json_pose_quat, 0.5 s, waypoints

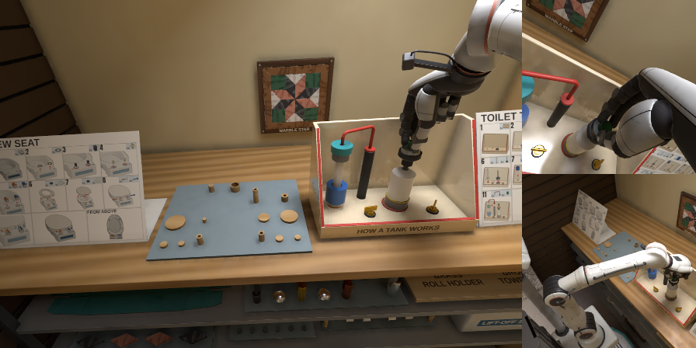R 552 -149 235, 1 0 -100, 98 -21 0, 12, tips 21 50 177, 34 83 178, 9 86 178, -15 61 80, -31 59 72. Base. Camera -14 215 531, 84 1 -54, -2 -100 -5
{"arm": {"position": [0.552, -0.149, 0.235], "rotation": [0.000, 0.776, 0.630, 0.003], "gripper": 0.012, "thumb": [0.021, 0.050, 0.177], "index": [0.034, 0.083, 0.178], "middle": [0.009, 0.086, 0.178], "ring": [-0.015, 0.061, 0.080], "little": [-0.031, 0.059, 0.072]}, "base": [0.000, 0.000, 0.000]}

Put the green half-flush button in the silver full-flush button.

{"arm": {"position": [0.551, -0.149, 0.234], "rotation": [-0.001, 0.777, 0.630, 0.003], "gripper": 0.015, "index": [0.034, 0.084, 0.178], "middle": [0.009, 0.087, 0.178], "little": [-0.030, 0.059, 0.073]}}
